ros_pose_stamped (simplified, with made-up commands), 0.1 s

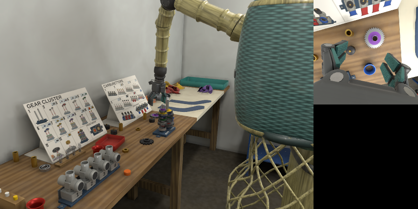R 667 -592 121, 10 -10 -99, -66 -75 0, 97. Base. Camera 246 1049 601, 24 -93 -28, -97 -25 2
pose: {position: {x: 0.6670, y: -0.5917, z: 0.1215}, orientation: {x: 0.933, y: -0.353, z: 0.066, w: 0.027}}
gripper: {position: 0.0973}
base: {forward: 0.0000, left: 0.0000, turn_left: 0.000}

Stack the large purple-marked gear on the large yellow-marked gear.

pose: {position: {x: 0.6794, y: -0.6244, z: 0.0867}, orientation: {x: 0.951, y: -0.308, z: 0.030, w: 0.008}}
base: {forward: 0.0000, left: 0.0000, turn_left: 0.001}
